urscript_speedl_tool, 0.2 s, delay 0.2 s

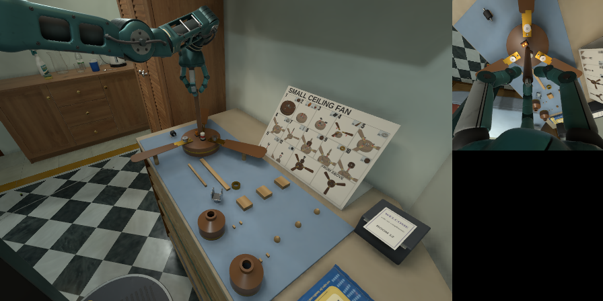R -125 289 811, 0 100 1, 88 0 -48, 26, tips 0 -22 152, 19 11 152, -19 11 153. Base. Camera 566, -1 58 81, 100 2 0

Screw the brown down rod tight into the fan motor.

speedl(in_tool([-0.001, -0.001, 0.002, 0.01, 0.02, 0.26]), a=5)
rq_move(253)
set_thumb([0.000, 0.019, -0.007])
set_index([-0.028, -0.014, -0.010])
set_middle([0.023, -0.011, -0.009])
set_base([0.000, 0.000, 0.00])
